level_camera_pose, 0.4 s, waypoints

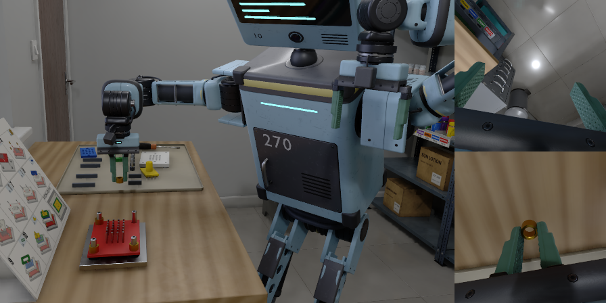R -285 396 1129, 1 100 1, -98 1 -22, 19. L 270 154 784, 0 100 0, 78 0 -63, 110. Base. Camera 491, 1 26 96, 100 -5 0
R429599532501600501402501478019 L567538446500600500578500437110 B500500500

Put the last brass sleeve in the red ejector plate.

R447596496501600501402501478011
